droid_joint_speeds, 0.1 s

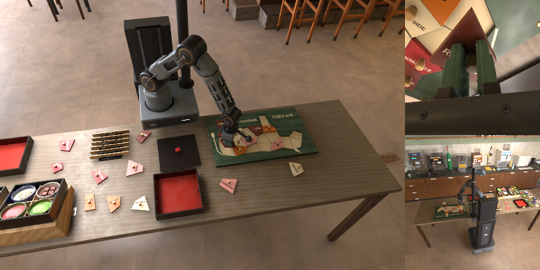R joints -48 38 111 0 31 -8, 347 315 83, 0 -1 -100, 83 -56 0, 12. Torso joints 564. Base. Camera 1142 25 1148, -63 12 -77, 19 98 0

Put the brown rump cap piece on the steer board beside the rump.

[0.01, 0.01, -0.02, 0.01, 0.01, -0.02, 1.00, 0.000, 0.021, 0.000, -0.02]
